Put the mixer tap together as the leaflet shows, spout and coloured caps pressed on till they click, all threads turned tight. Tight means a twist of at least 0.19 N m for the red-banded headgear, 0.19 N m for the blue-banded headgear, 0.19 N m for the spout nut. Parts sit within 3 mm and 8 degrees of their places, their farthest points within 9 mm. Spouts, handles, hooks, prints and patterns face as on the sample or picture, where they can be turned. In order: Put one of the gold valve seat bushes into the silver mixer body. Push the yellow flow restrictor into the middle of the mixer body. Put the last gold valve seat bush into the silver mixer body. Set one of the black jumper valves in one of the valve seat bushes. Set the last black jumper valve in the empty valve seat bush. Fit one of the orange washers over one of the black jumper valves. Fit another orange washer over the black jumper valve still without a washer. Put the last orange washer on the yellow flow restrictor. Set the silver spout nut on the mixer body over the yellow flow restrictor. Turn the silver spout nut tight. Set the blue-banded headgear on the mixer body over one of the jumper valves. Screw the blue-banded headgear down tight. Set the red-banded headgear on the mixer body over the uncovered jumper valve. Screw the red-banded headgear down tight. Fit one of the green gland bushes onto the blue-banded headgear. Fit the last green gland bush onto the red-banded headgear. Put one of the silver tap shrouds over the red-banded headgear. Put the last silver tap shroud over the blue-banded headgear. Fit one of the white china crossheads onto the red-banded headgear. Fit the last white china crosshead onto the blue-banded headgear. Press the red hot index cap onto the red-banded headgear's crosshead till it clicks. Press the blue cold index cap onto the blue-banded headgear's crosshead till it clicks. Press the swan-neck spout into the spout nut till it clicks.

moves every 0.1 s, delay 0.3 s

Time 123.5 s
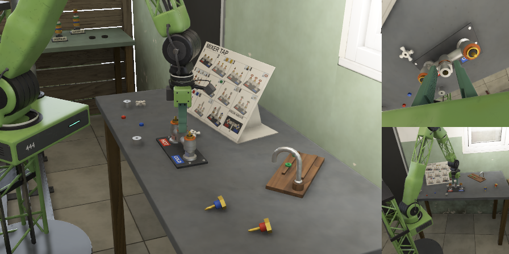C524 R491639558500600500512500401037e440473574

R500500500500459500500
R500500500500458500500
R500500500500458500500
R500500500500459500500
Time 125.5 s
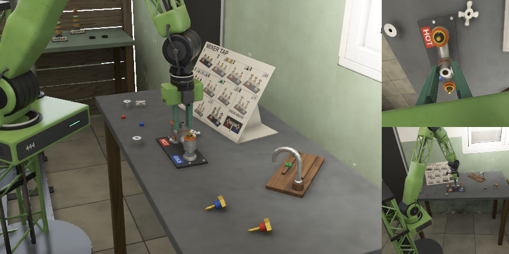C524 R491639558500600500590500544028e440473573

R500500500500528500500
R500500500500535500490
R500500500499539500500
R500500500499541500500
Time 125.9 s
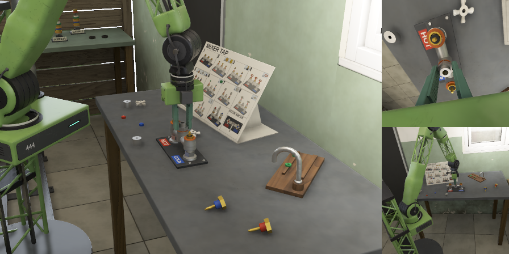C524 R491639558500600500594500533028e440473573

R500500500500541500500
R500500500500540500500
R500500500500540500500
R500500500500541500500
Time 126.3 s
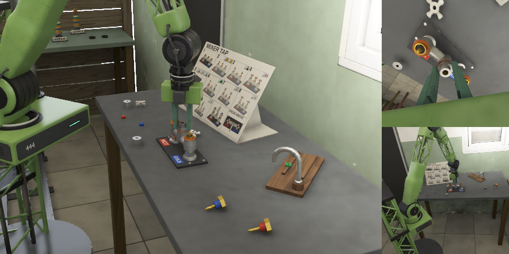C524 R491639558500600500596500471028e440473574

R500500500500541500500
R500500500500541500500
R500500500500541500500
R500500500500541500500
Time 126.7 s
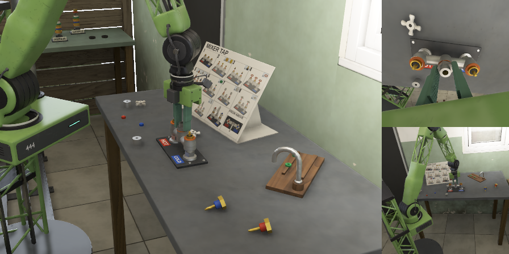C524 R491639558500600500562500422028e440473574

R500500500500540500500
R500500500500540500500
R500500500500541500500
R500500500500543500500
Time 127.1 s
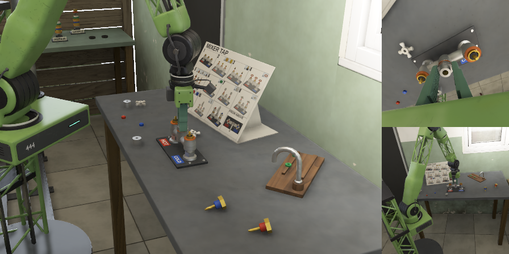C524 R491639558500600500507500400028e440473574

R500501500500545500490
R500501500500545500500
R500501500500544500500
R500501500500544500500
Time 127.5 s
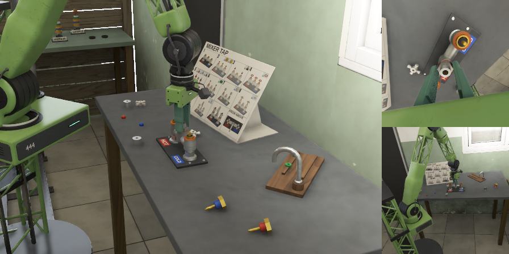C524 R491639558500600500451500413032e440473573

R500500500500544500500
R500500500500543500500
R500500500500542500500
R500500500500543500500
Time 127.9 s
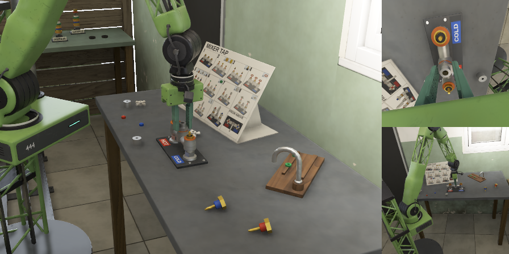C524 R491639558500600500408500461029e440473573

R500500500500543500500
R500501500500544500500
R500501500500544500500
R500500500500540500500
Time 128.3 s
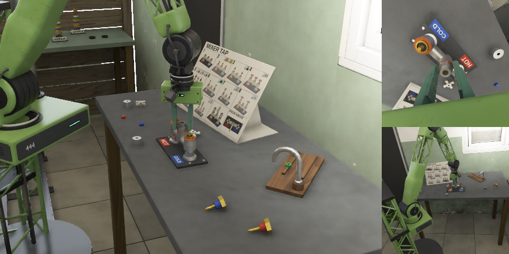C524 R491639558500600500402500521033e440473573

R500500500500534500500
R500500500500523500500
R500500500500512500500
hold
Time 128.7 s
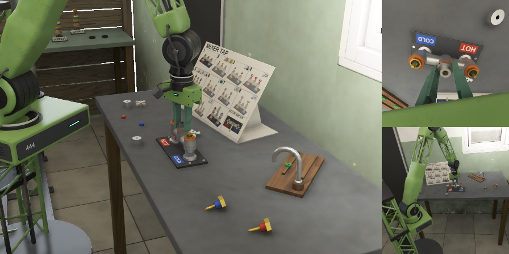C524 R491639558500600500431500573030e440473573

hold
R500500500500501500510
R500500500500501500507
hold
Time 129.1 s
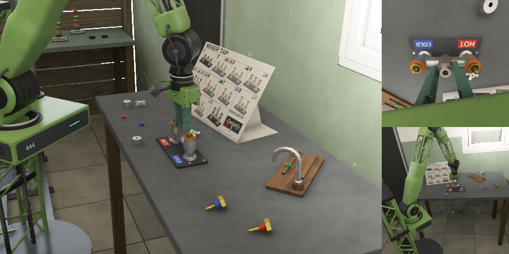C524 R491639558500600500442500582031e440473573

hold
hold
hold
R500500500500489500500
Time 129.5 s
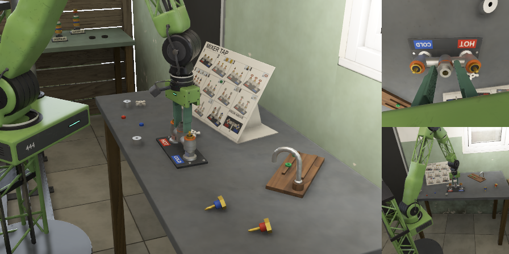C524 R491639558500600500443500582038e440473573

R500500500500476500500
R500500500500467500500
R500500500500461500500
R500500500500459500500
R500500500500459500500
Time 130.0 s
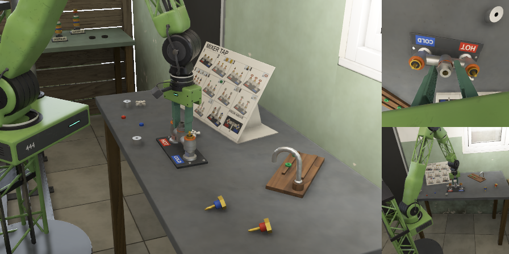C524 R491639558500600500426500567038e440473573

R500500500500460500500
R500500500500465500500
R500499500500473500500
R500493500500486500500
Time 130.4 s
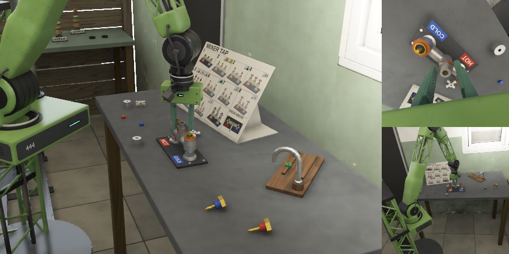C524 R491639558500600500401500513038e440473573

R500486500
R500476499500499500500
R500471497499498500507
R501474491499495499500
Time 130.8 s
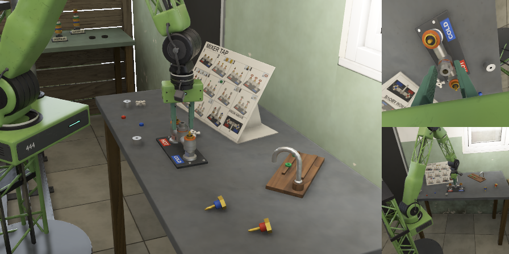C524 R491637558500600500402500481038e439473574

R504483485498492497500
R506496478498488496500
R507504474497485496500
R508508470497483495500
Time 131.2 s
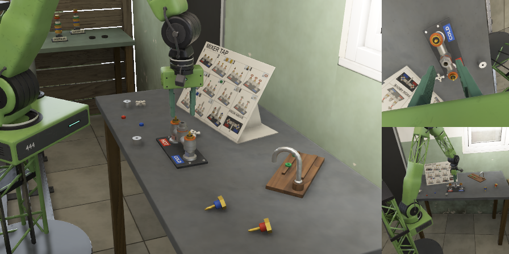C524 R491627556501600499403501476045e430468576

R508508470496483494500
R507508470496483494500
R508509470496483495500
R507508470496483495500
